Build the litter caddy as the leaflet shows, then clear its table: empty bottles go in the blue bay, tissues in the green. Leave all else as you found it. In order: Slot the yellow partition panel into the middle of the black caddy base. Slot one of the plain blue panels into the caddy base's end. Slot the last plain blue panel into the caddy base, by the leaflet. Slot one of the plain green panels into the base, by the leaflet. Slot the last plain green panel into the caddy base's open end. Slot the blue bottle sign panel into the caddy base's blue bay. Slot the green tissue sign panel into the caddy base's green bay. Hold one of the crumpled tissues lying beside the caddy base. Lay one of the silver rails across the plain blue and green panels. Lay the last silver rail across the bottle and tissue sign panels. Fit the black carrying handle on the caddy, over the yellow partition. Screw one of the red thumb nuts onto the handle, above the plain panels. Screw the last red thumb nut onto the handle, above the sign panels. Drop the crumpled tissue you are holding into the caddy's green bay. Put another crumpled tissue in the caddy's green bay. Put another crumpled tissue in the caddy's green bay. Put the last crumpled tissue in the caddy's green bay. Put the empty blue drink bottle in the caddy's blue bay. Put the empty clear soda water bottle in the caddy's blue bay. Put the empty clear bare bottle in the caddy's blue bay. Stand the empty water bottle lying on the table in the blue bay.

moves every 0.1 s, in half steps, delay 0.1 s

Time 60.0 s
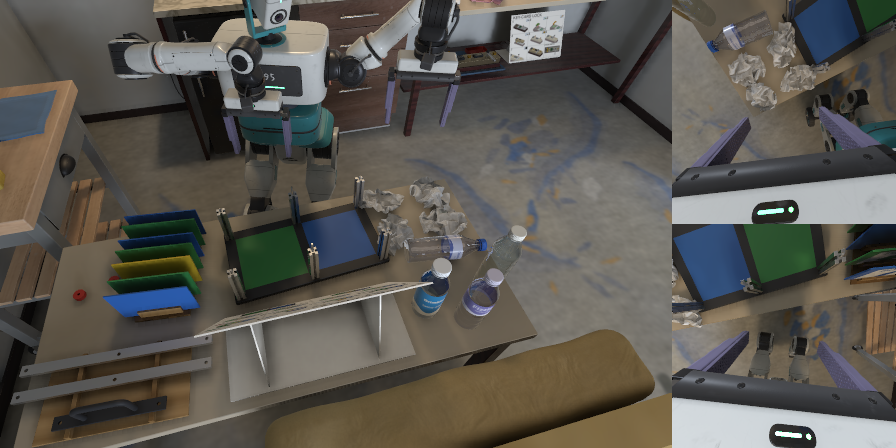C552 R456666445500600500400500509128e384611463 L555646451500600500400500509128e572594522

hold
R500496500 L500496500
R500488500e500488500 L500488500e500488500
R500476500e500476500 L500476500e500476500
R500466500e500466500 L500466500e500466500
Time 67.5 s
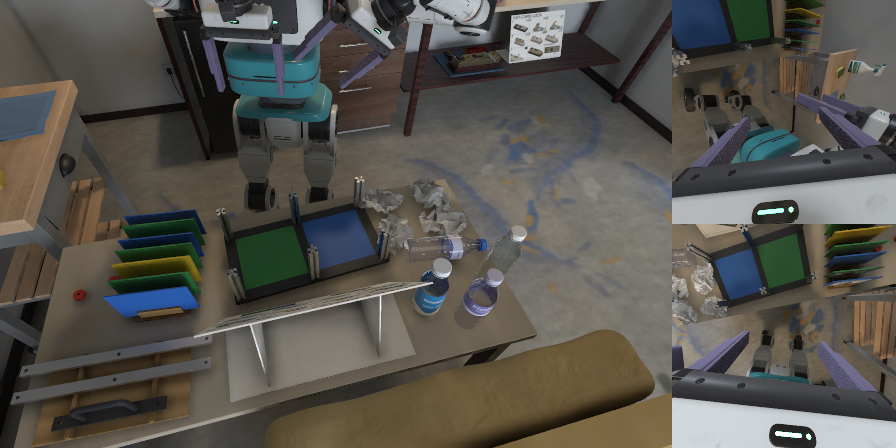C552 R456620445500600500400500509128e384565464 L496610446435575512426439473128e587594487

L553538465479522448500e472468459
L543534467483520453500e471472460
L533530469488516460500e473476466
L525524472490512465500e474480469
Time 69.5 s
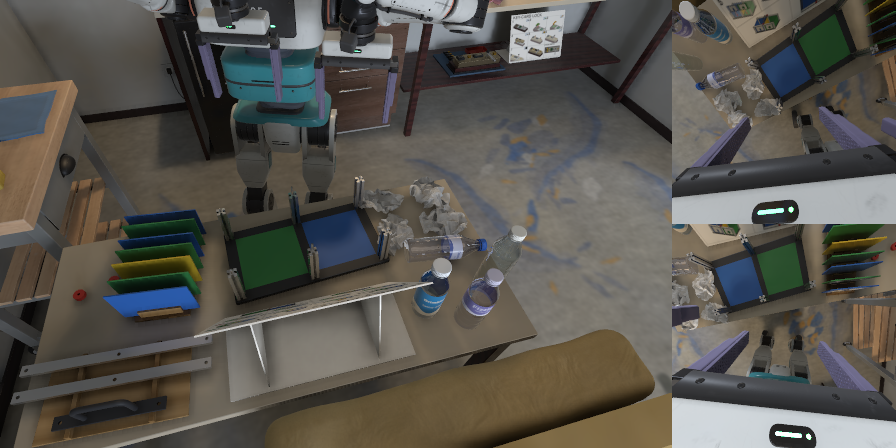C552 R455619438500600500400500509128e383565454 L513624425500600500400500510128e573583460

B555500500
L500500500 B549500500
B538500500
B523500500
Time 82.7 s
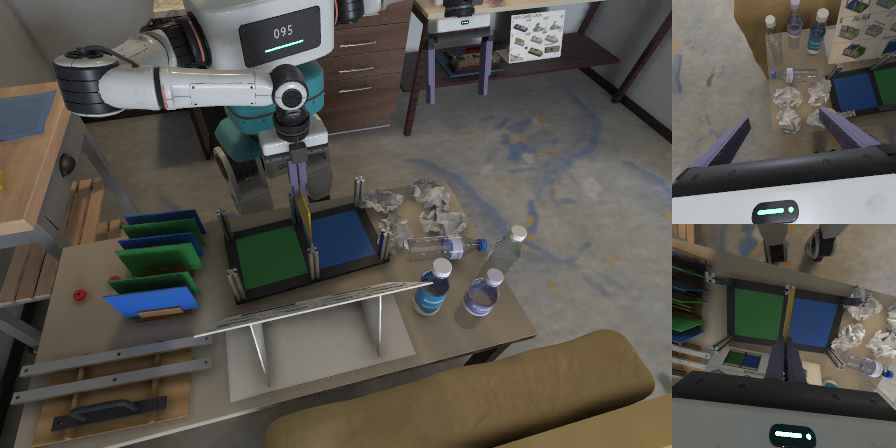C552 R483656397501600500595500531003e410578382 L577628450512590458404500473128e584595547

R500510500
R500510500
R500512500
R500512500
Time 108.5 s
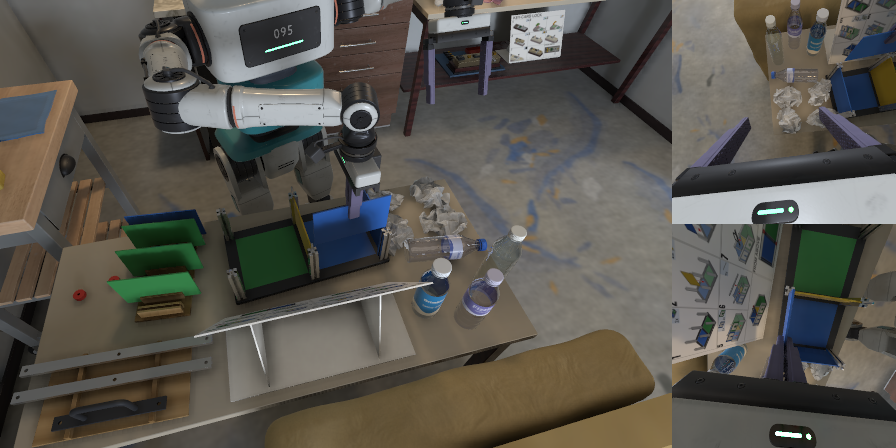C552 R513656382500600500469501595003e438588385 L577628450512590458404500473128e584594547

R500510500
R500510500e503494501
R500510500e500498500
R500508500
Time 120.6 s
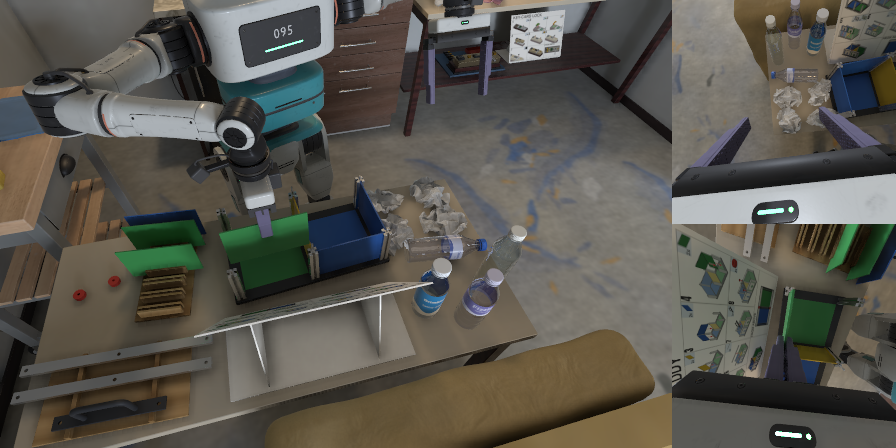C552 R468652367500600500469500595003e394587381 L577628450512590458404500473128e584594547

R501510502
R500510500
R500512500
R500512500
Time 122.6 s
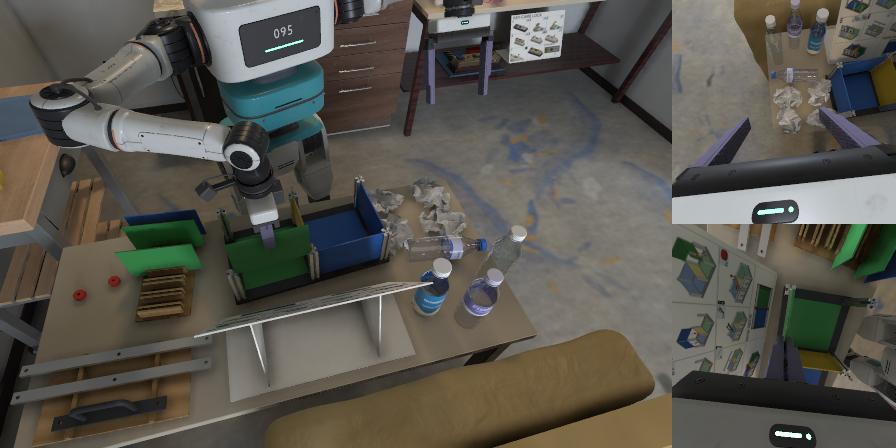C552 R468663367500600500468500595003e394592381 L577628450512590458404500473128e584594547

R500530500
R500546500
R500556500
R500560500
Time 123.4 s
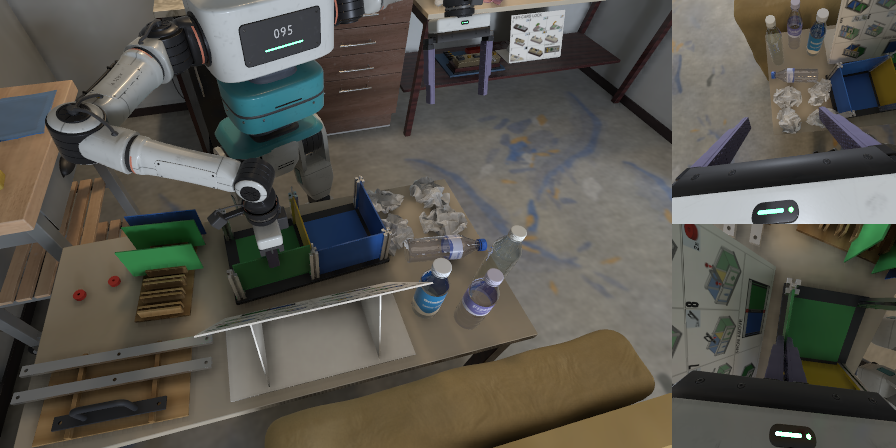C552 R468683367500600500468500595003e396600380 L577628450512590458404500473128e584594547

R500524500
R500516500
R500514500
hold
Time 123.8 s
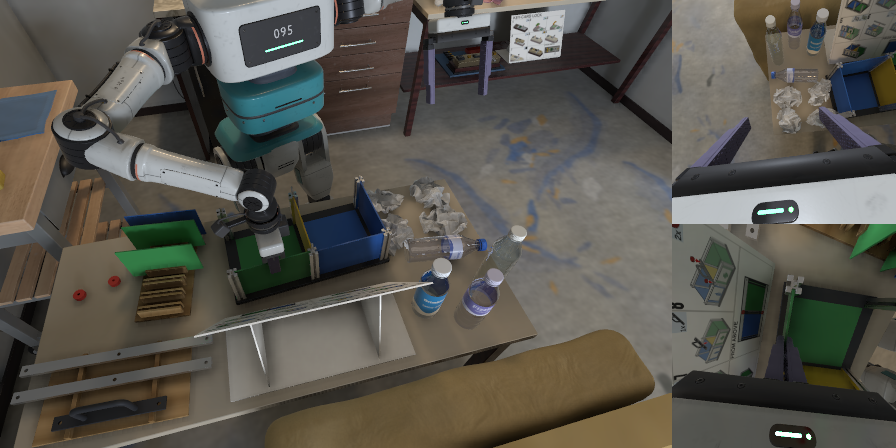C552 R468689367500600500468500595003e396603380 L577628450512590458404500473128e584594547

hold
hold
R500500500500500500521
hold
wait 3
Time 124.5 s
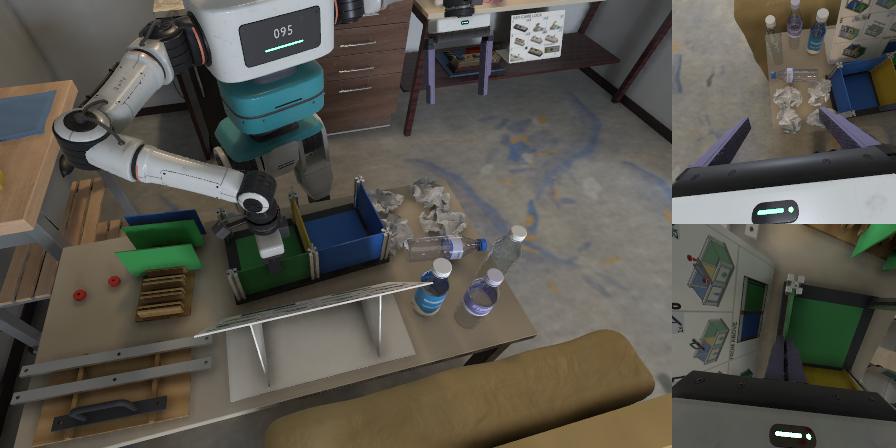C552 R468689367500600500468500595003e397603380 L577628450512590458404500473128e584594547

hold
hold
hold
R500482500e497484499
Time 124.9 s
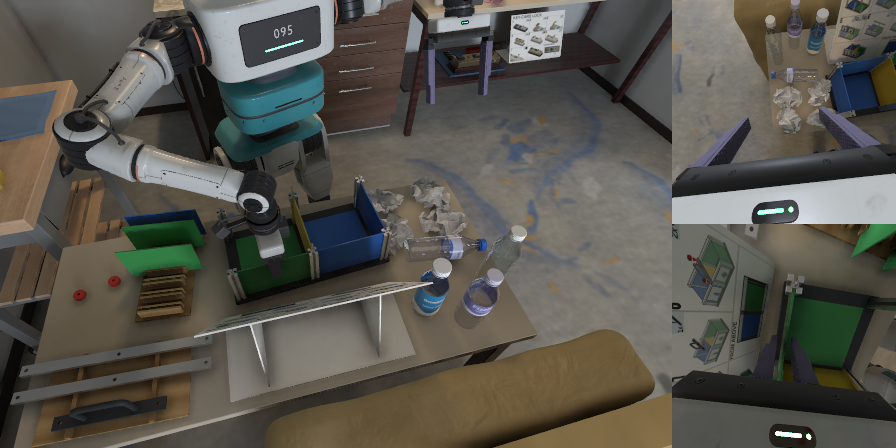C552 R468689367500600500468500595024e397603380 L577628450512590458404500473128e584594547

R500462500
R500438500
R496422502500500500503
R484422502
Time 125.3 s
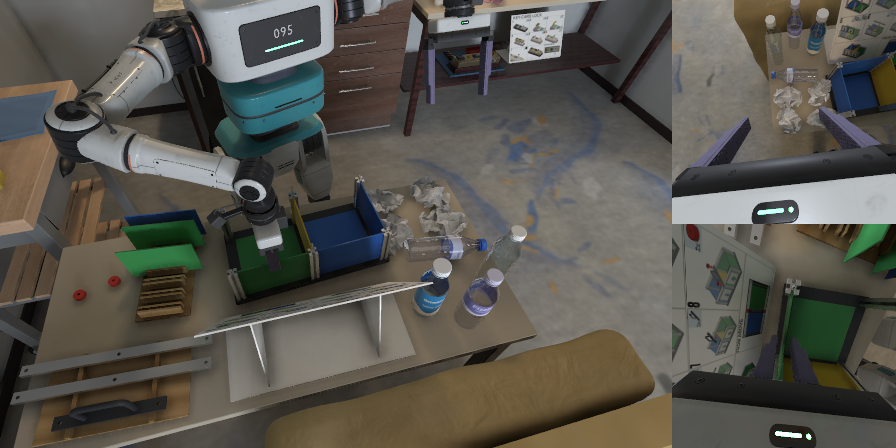C552 R468679367500600500468500595024e396599380 L577628450512590458404500473128e584594547

R464434506501502502500
R439458510501506502500
R417482513500506500500
R402496514500506500500
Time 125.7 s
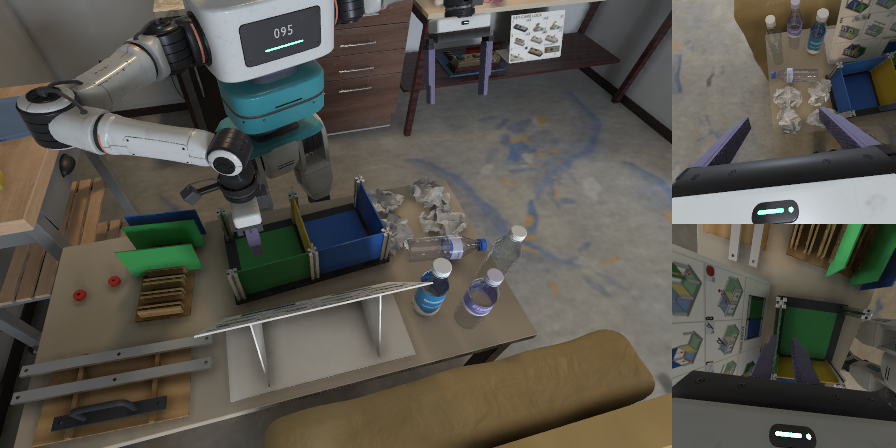C552 R460667368500600500470500596027e387594383 L577628450512590458404500473128e584594547

R398500516503506501500
R398500516503508501500
R399500513501508502500
R398500514501506502500
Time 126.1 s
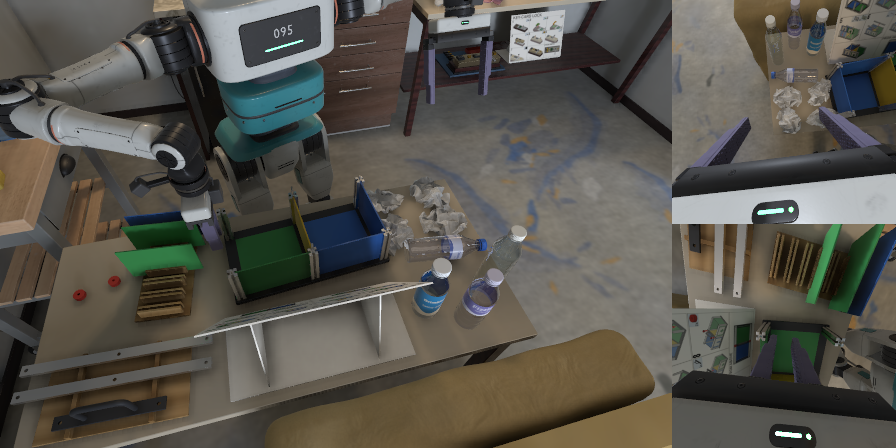C552 R436667372501600500476500597027e366597392 L577628450512590458404500473128e584594547

R398500516501506502500
R398500516500506500500
R400500515501506502500
R404504514501508502500
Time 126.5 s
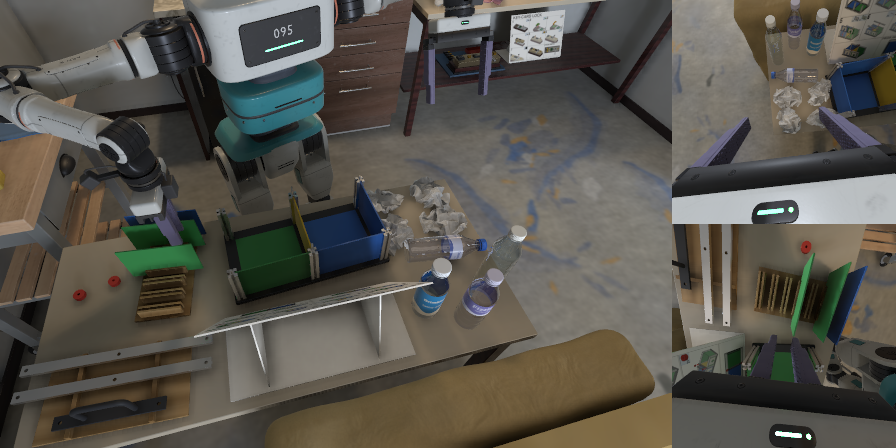C552 R413667375501600500481501598027e348601409 L577628450512590458404500473128e584594547

R412512512501506502500e461524574
R435530510501504502500
R461546505
R480544504501502502500
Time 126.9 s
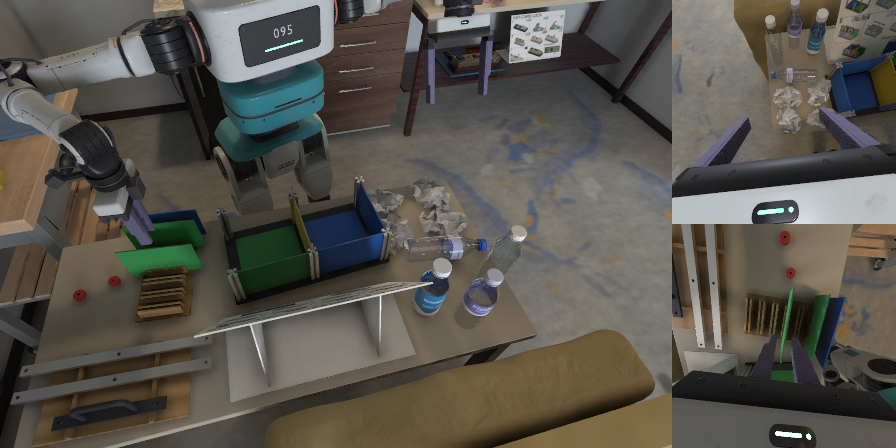C552 R396671377500600500485500599027e339605425 L577628450512590458404500473128e584594547

R494532500
R500518500
hold
hold
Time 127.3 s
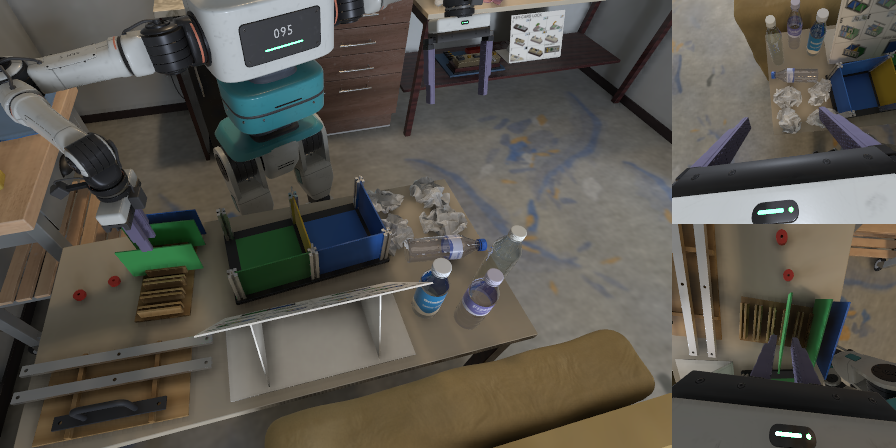C552 R395677378500600500485500599027e338605427 L577628450512590458404500473128e584594547

hold
R502516499
R502536499
R500546500
R498546501499502498500
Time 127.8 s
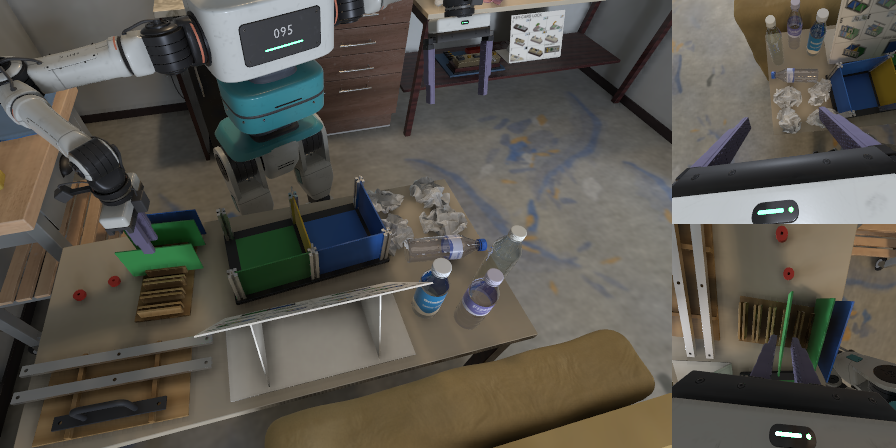C552 R395681378500600500485500599027e338605426 L577628450512590458404500473128e584594547

R500540500
R500532500500500500473
R500520500
R500510500
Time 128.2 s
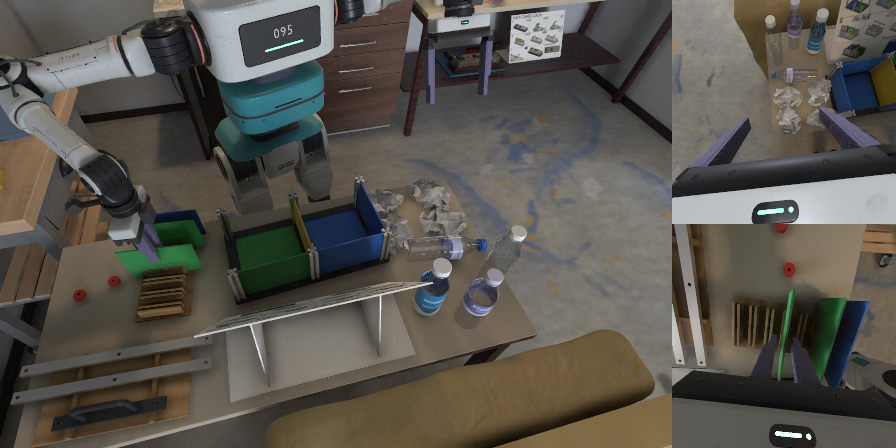C552 R395690378500600500486500599027e339604424 L577628450512590458404500473128e584594547

hold
hold
hold
hold
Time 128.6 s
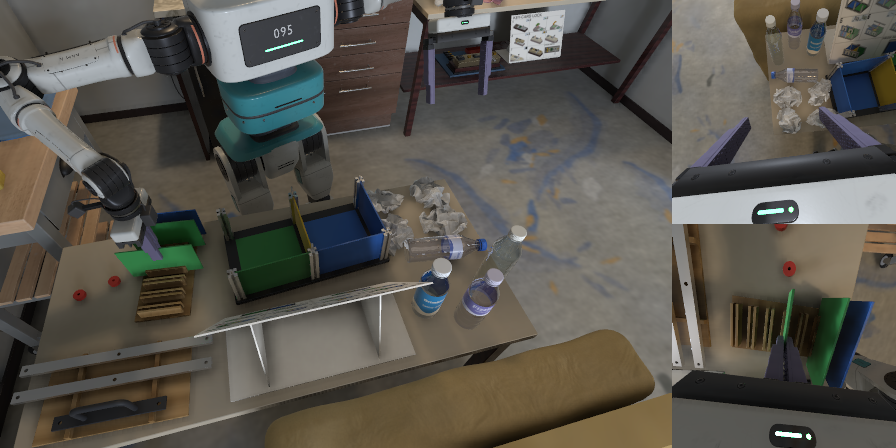C552 R395691378500600500486500599003e339604424 L577628450512590458404500473128e584594547

hold
R500482500
R500460500
R500436500e493508516
R500418500e493514516
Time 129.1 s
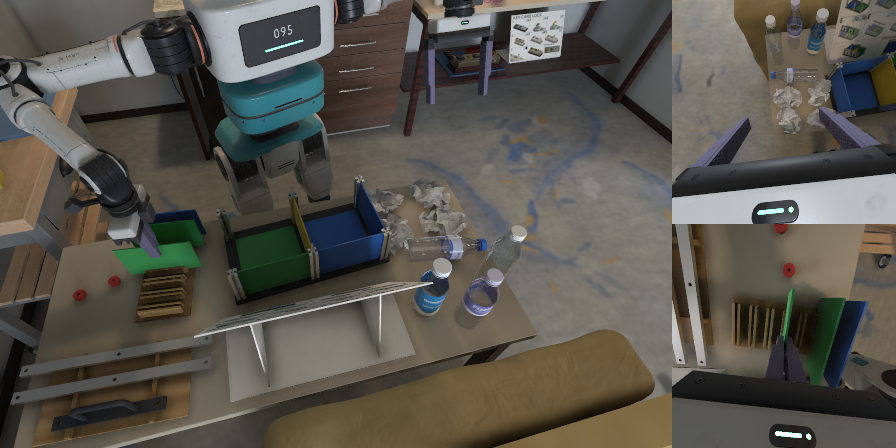C552 R395687378500600500486500599003e339604425 L577628450512590458404500473128e584594547

R500404500
R500398500
R502398499500502500500
R506404500500506500500
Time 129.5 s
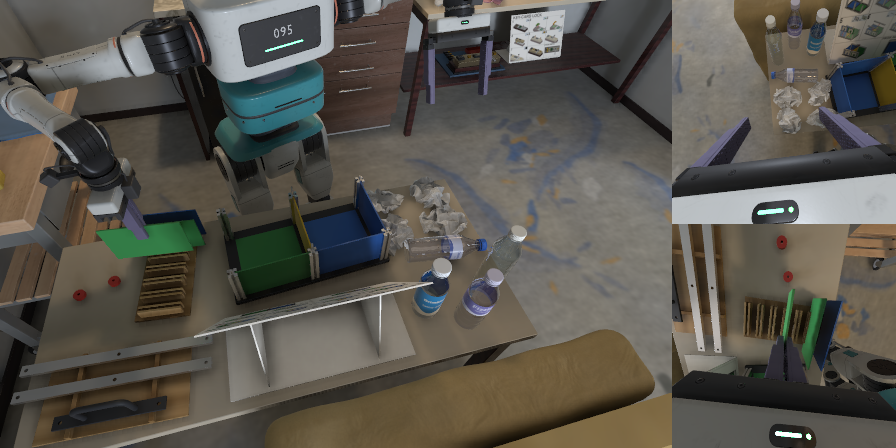C552 R395667378500600500486500599003e338606427 L577628450512590458404500473128e584594547

R518422501501514502500
R529446503503524501500
R536470503502532499500
R538488504500536500500
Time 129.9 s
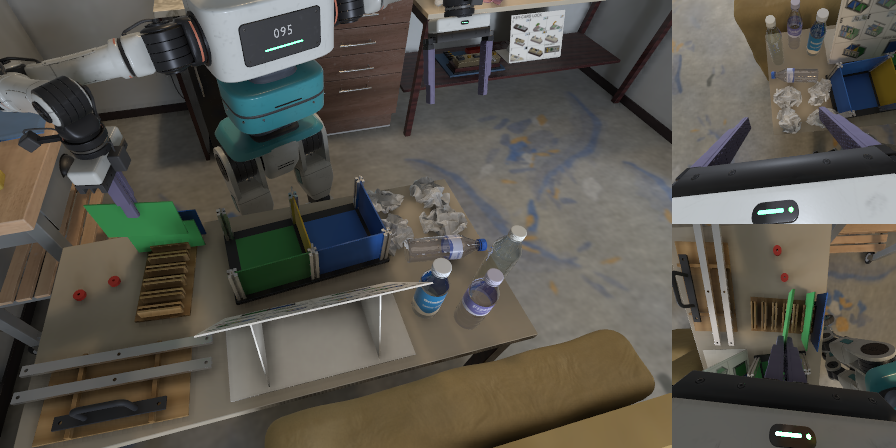C552 R398650378500600500497500600003e341604421 L577628450512590458404500473128e584594547

R538496504500536500500
R538498504499536498500
R538498504499536498500
R538498504500536500500
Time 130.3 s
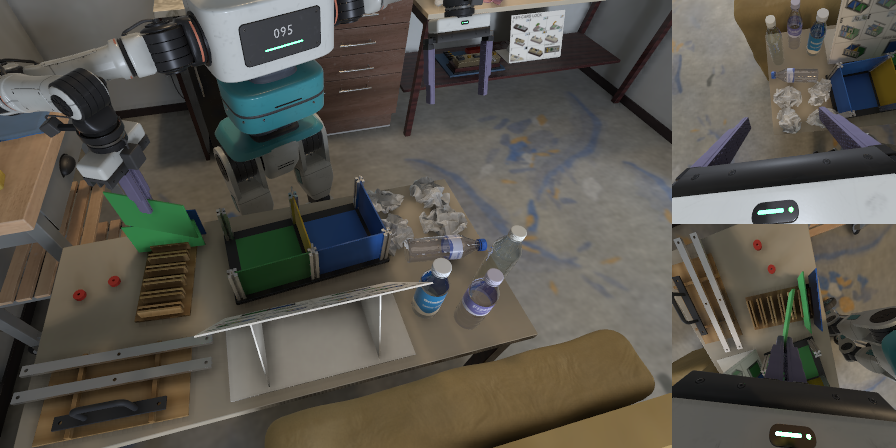C552 R407648379500600500524500597003e344601415 L577628450512590458404500473128e584594547

R541498505500536500500
R541498505500534500500
R538498504500534500500
R538496504499536498500
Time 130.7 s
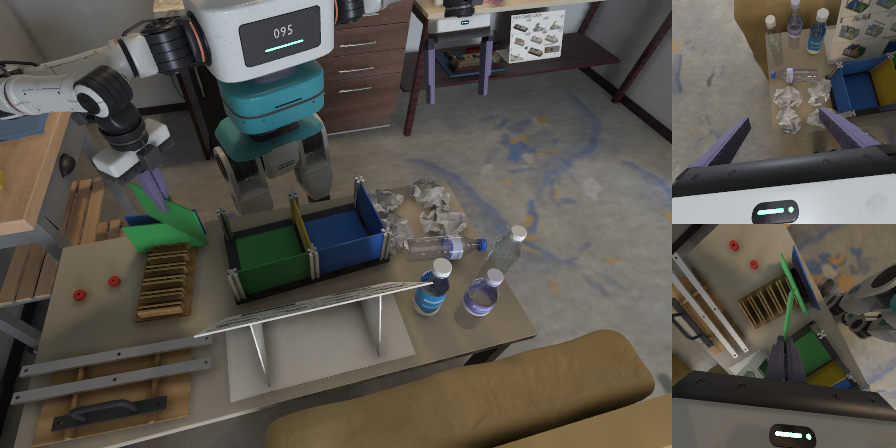C552 R416647380500600500549500587003e349599408 L577628450512590458404500473128e584594547

R540496503499536498500
R540498503500536500500
R538498504500536500500e529480475
R538498504500536500500e529480475
